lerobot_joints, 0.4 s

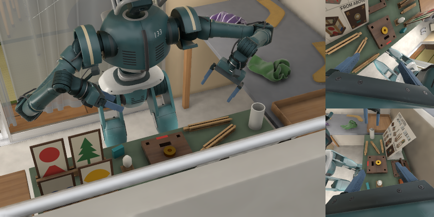R joints 41 55 -6 119 -66 91 -44, 377 -195 341, 12 79 -60, 97 5 25, 86. L joints 77 68 -58 117 -63 89 9, 367 211 274, -6 -49 -87, -67 -62 40, 110. Torso joints 377. Base. Camera 1559 -474 1378, -70 27 -66, 36 93 0
{"right_j1.pos": 41.3, "right_j2.pos": 55.0, "right_j3.pos": -6.1, "right_j4.pos": 119.2, "right_j5.pos": -66.1, "right_j6.pos": 91.1, "right_j7.pos": -44.5, "right_grip.pos": 78, "left_j1.pos": 76.7, "left_j2.pos": 68.3, "left_j3.pos": -58.0, "left_j4.pos": 117.5, "left_j5.pos": -63.4, "left_j6.pos": 89.4, "left_j7.pos": 9.1, "left_grip.pos": 100, "t1.pos": 376.7, "forward.pos": 0.0, "left.pos": 0.0, "turn_left.pos": 0.0}

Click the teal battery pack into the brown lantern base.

{"right_j1.pos": 45.5, "right_j2.pos": 55.9, "right_j3.pos": -18.1, "right_j4.pos": 126.8, "right_j5.pos": -76.5, "right_j6.pos": 96.3, "right_j7.pos": -40.6, "right_grip.pos": 40, "left_j1.pos": 74.8, "left_j2.pos": 84.7, "left_j3.pos": -53.8, "left_j4.pos": 124.1, "left_j5.pos": -54.4, "left_j6.pos": 90.9, "left_j7.pos": 1.4, "left_grip.pos": 100, "t1.pos": 376.6, "forward.pos": -0.2, "left.pos": -0.1, "turn_left.pos": 0.0}
